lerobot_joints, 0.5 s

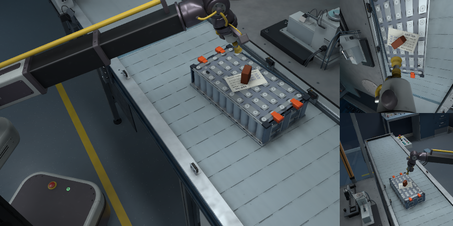R joints 66 104 198 216 0 -81 60, 430 -862 233, 16 -35 -92, -78 53 -33, 40. Torso joints 551. Camera -391 -936 879, 61 25 -75, 27 -96 -10
{"j1.pos": 66.2, "j2.pos": 103.6, "j3.pos": 197.7, "j4.pos": 215.8, "j5.pos": 0.1, "j6.pos": -81.3, "j7.pos": 60.2, "grip.pos": 100, "t1.pos": 551.1}

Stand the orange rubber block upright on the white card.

{"j1.pos": 66.2, "j2.pos": 106.0, "j3.pos": 145.4, "j4.pos": 163.2, "j5.pos": 0.1, "j6.pos": -62.8, "j7.pos": 60.1, "grip.pos": 100, "t1.pos": 551.1}
